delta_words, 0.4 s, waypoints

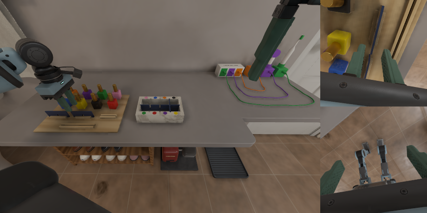R 195 77 142, 0 100 0, 93 0 -36, 110. L -367 327 370, 1 100 0, -1 0 -100, 30. Base. Camera 406, 0 67 74, 100 0 0

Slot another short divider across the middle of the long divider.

R right 0 L right 3 down 40 away 1 tipleft 1 B500500500
